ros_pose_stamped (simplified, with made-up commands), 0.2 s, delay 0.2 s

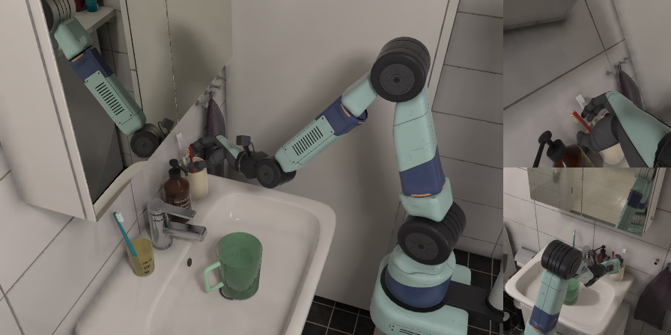R 616 -41 150, 86 34 -39, 42 -89 16, 26, tips 15 26 125, 24 67 125, 6 67 125, -10 40 66, -21 39 60. Camera 110 918 1015, 26 -72 -64, -94 -34 0
pose: {position: {x: 0.6162, y: -0.0410, z: 0.1496}, orientation: {x: -0.802, y: -0.223, z: -0.551, w: 0.056}}
gripper: {position: 0.0256}
thumb: {thumb_x: 0.0155, thumb_y: 0.0265, thumb_z: 0.1248}
index: {index_x: 0.0240, index_y: 0.0667, index_z: 0.1252}
middle: {middle_x: 0.0064, middle_y: 0.0675, middle_z: 0.1255}
ring: {ring_x: -0.0097, ring_y: 0.0400, ring_z: 0.0658}
little: {little_x: -0.0214, little_y: 0.0387, little_z: 0.0597}

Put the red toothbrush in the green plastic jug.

pose: {position: {x: 0.6160, y: -0.0412, z: 0.1498}, orientation: {x: -0.802, y: -0.223, z: -0.551, w: 0.056}}
gripper: {position: 0.0113}
thumb: {thumb_x: 0.0145, thumb_y: 0.0351, thumb_z: 0.1248}
index: {index_x: 0.0240, index_y: 0.0599, index_z: 0.1252}
middle: {middle_x: 0.0064, middle_y: 0.0592, middle_z: 0.1256}
ring: {ring_x: -0.0098, ring_y: 0.0399, ring_z: 0.0657}
little: {little_x: -0.0212, little_y: 0.0386, little_z: 0.0598}
